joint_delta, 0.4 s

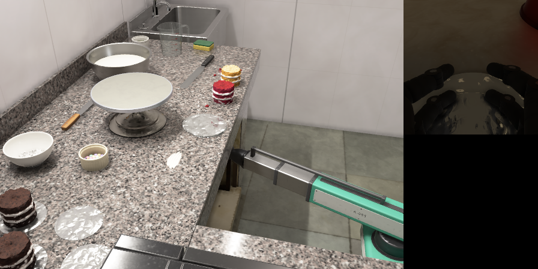R joints 21 127 131 34 -34 51, 955 -272 475, 89 -1 -47, -1 -100 0, 37, tips 18 -26 146, 18 27 147, -18 26 147, -18 -27 147. Torso joints 260. Camera 473 1172 1632, 21 -81 -55, -97 -25 0

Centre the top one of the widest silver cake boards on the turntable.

R509485485511494487500t500500500i500499500m500500500r500501499
